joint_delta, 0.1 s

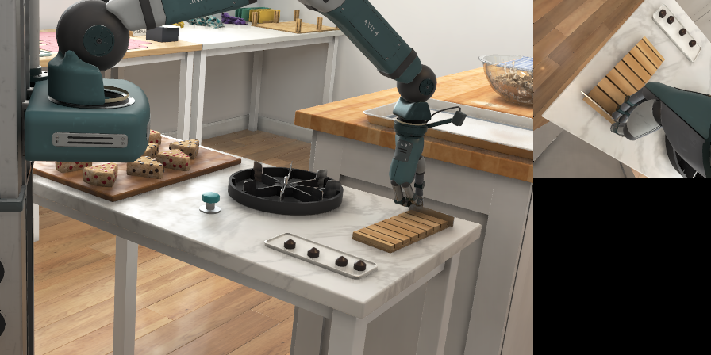R joints -9 63 66 51 152, 705 108 46, 48 36 -80, -64 -48 -60, 6, tips 15 35 124, 24 55 126, 7 57 125. Torso joints 670. Base. Camera 56 -1306 534, 22 93 -30, 98 -21 8

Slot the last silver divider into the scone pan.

R499498505492501494t501511497i499498498m500494498
